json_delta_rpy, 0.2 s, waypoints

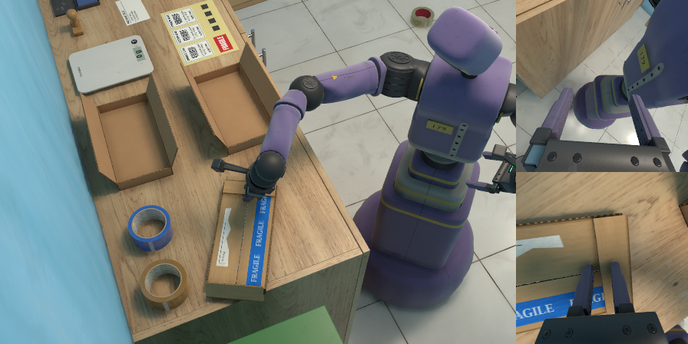R 447 -395 41, -10 -39 -92, -93 -28 22, 20. L 266 87 147, -30 -76 -58, -95 20 23, 68. Camera 1131 -19 1231, -51 -26 -82, -40 92 -4

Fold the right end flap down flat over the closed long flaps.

{"right": {"position": {"x": 1.8, "y": 0.7, "z": -3.3}, "rotation": {"roll": 1.7, "pitch": -6.1, "yaw": 0.4}, "grip": 0.31}, "left": {"position": {"x": -0.2, "y": 0.0, "z": 0.0}}}
